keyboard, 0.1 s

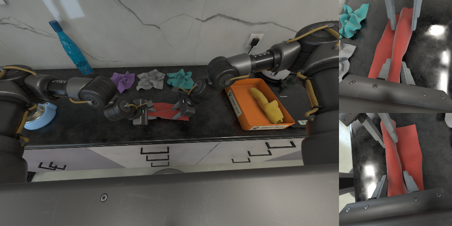R 27 483 325, -51 86 6, -6 -11 99, 43. L -82 488 321, 48 78 41, 4 45 -89, 27. Base. Head -3 56. Camera 521, 0 83 56, 100 0 0

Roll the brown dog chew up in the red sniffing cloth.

R> f1 w1 i3 L> x4
